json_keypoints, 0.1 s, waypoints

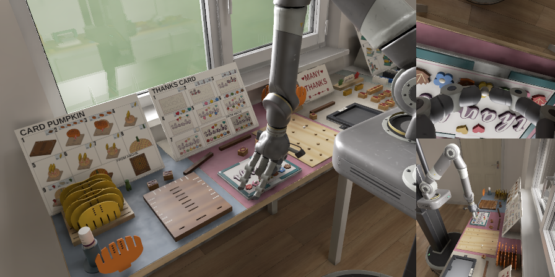R 421 135 21, 11 7 -99, -29 96 4, 9, tips 0 -18 158, 30 113 167, 0 15 160, -30 112 167. Base. Camera -277 681 701, 78 -37 -51, -48 -87 -10
{"arm": {"points": [407.8, 125.9, 140.2, 425.7, 120.7, 20.7, 417.1, 148.5, 21.8], "thumb": [0.0, -17.8, 157.6], "index": [30.3, 112.6, 167.1], "middle": [0.0, 14.6, 160.4], "ring": [-30.3, 111.7, 166.7]}, "base": [0.0, 0.0, 0.000]}

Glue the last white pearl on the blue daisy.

{"arm": {"points": [407.8, 126.0, 150.0, 425.9, 120.3, 30.6, 417.0, 149.0, 31.7], "thumb": [0.0, -18.9, 157.7], "index": [30.3, 112.6, 166.1], "middle": [0.0, 15.0, 160.3], "ring": [-30.3, 112.1, 166.1]}, "base": [0.3, 0.0, 0.000]}
